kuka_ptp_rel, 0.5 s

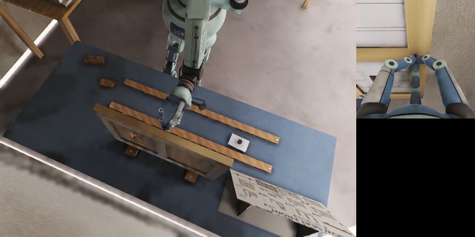R joints -21 47 116 21 -81 24, 630 158 312, 100 0 0, 0 -50 86, 2, tips 0 -8 146, 8 5 146, -8 4 146. Torso joints 301. Base. Camera 874 277 1026, -36 -12 -92, -39 92 3

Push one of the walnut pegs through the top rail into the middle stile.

PTP_REL {A1 0.49, A2 0.53, A3 -2.22, A4 -0.38, A5 1.63, A6 -0.48}
GRIP(3.7)
